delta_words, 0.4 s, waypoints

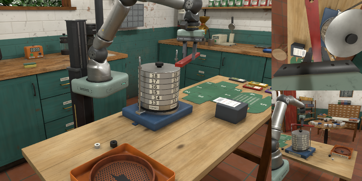R 243 200 1013, 0 100 0, -88 0 48, 29. Base. Camera 512, 0 34 94, 100 0 0

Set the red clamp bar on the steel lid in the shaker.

R left 94 up 50 away 37 cw 14 close 29 B500500500
